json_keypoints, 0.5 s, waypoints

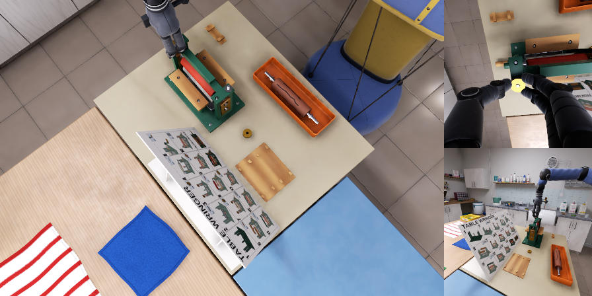R 752 -465 202, 0 0 -100, 35 94 0, 17, tips 0 -23 176, 15 16 178, -15 17 178. Base. Camera 1065 19 1107, -18 -18 -97, -63 77 -3
{"arm": {"points": [752.4, -465.6, 322.2, 745.7, -482.6, 202.1, 758.6, -447.9, 202.2], "thumb": [0.0, -23.2, 176.0], "index": [15.2, 15.7, 177.6], "middle": [-15.2, 16.8, 177.9]}, "base": [0.0, 0.0, 0.000]}

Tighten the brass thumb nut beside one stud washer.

{"arm": {"points": [752.7, -465.3, 322.7, 744.1, -487.0, 202.7, 760.5, -443.3, 202.7], "thumb": [0.0, -28.5, 176.2], "index": [15.2, 21.1, 178.1], "middle": [-15.2, 20.9, 178.0]}, "base": [0.1, 0.0, 0.000]}
